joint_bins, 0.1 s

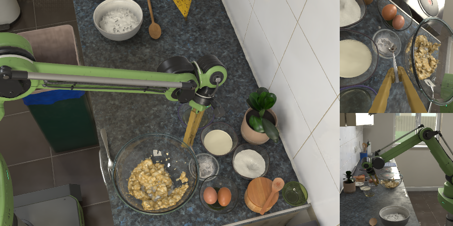R joints -5 38 119 -24 110 -125, 769 -36 76, -33 -41 -85, -73 -47 50, 3. Torso joints 219. Camera 559 -555 1241, 13 47 -87, 97 -24 2

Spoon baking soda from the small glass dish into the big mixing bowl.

129 129 127 131 130 125 0 128
